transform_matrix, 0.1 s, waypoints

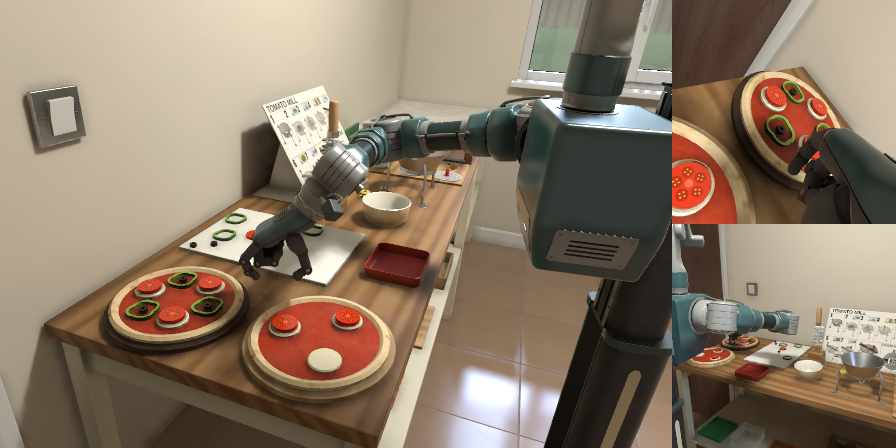R 499 64 70, 1 1 -100, 96 30 1, 37, tips 15 11 112, 15 82 114, 7 43 74, -10 42 63, -22 40 58. Base. Camera 257 728 507, 19 -89 -42, -97 -22 4
matrix: -0.296 0.955 0.006 0.499 0.955 0.296 0.007 0.064 0.005 0.008 -1.000 0.070; gripper: 0.037; thumb: 0.015 0.011 0.112; index: 0.015 0.082 0.114; middle: 0.007 0.043 0.074; ring: -0.010 0.042 0.063; little: -0.022 0.040 0.058
base: 0.000 0.000 0.000

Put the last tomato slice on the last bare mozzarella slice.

matrix: -0.213 0.977 0.009 0.517 0.977 0.213 -0.001 0.038 -0.003 0.008 -1.000 0.067; gripper: 0.036; thumb: 0.015 0.011 0.113; index: 0.015 0.083 0.114; ring: -0.010 0.042 0.065; little: -0.022 0.040 0.059
